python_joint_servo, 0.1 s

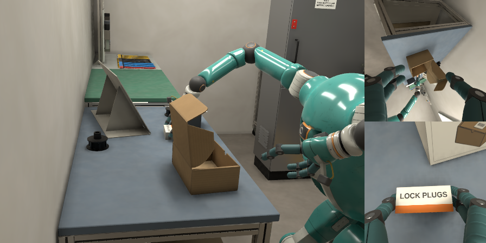R joints 128 92 -119 102 -96 39 -52, 603 -392 26, 48 3 -88, 6 -100 0, 98, tips 0 -60 146, 12 54 147, -12 54 147. L joints 127 147 -98 138 -42 46 6, 367 316 194, 54 -62 -56, 83 26 50, 82, tips 0 51 146, 12 -48 147, -12 -49 147. Torso joints 371. Base. Camera 696 1137 566, -9 -95 -31, -100 8 5
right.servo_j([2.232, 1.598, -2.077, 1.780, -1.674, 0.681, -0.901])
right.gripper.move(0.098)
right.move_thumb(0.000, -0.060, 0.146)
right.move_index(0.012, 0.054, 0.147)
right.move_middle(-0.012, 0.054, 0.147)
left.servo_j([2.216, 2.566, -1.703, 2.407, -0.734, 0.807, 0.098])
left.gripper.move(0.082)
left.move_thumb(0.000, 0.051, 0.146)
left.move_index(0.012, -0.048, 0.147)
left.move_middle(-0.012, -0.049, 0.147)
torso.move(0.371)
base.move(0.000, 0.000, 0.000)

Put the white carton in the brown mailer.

right.servo_j([2.232, 1.597, -2.077, 1.779, -1.675, 0.682, -0.901])
right.gripper.move(0.080)
right.move_thumb(0.000, -0.042, 0.147)
right.move_index(0.012, 0.042, 0.147)
right.move_middle(-0.012, 0.043, 0.148)
left.servo_j([2.216, 2.565, -1.702, 2.407, -0.734, 0.807, 0.099])
left.move_index(0.012, -0.049, 0.147)
left.move_middle(-0.012, -0.048, 0.147)
base.move(0.000, 0.000, 0.001)
